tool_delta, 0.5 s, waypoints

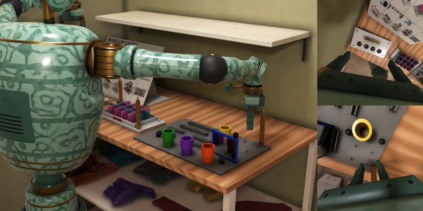R 327 600 1507, -1 100 0, 15 1 99, 34. L -405 365 2058, 0 100 0, 88 0 -47, 110. Base. Camera 685, 0 33 94, 100 1 0

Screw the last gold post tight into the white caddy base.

R455502507500499494500 L500500500 B500500500
